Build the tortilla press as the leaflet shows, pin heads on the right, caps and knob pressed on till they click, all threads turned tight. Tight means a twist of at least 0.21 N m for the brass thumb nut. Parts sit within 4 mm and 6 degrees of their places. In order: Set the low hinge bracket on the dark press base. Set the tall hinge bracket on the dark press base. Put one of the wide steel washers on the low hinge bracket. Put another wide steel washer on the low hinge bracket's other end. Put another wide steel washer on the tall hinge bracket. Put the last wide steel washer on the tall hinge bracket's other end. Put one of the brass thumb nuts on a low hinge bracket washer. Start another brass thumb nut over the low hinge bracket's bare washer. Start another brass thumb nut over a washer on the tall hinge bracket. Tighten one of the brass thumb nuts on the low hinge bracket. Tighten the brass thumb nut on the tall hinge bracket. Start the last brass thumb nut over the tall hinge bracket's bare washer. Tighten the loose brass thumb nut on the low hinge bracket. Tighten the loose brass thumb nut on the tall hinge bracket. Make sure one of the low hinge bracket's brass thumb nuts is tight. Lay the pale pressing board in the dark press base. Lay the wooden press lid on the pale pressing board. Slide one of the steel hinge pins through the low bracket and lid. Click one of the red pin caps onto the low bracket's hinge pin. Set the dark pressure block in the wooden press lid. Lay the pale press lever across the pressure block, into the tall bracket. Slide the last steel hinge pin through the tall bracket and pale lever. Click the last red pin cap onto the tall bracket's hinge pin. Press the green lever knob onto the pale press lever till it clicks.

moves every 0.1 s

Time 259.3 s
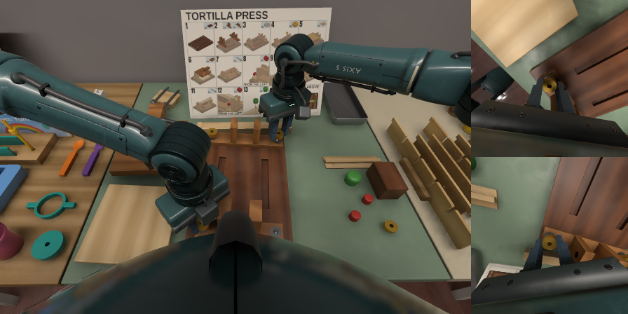C551 R528612359500600499410500457026e582543310 L483612297501600499576500565025e412531310 E500551

R500505500 L500504500
L500502500
L500501500
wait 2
R500500501501524499500 L500501500500523500500e502496500
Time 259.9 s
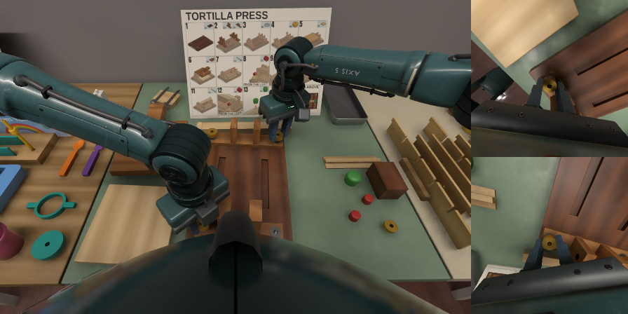C551 R528614359500600499410500457026e582544310 L482612298501600499576500565025e412532310 E500551

R500500501501548499500e500498500 L500501500500546500500
R500500500500555500500 L500501500500554500500
R500500500500555500500 L500501500500555499500
R500500500500556500500 L500501500500554499500e502494500
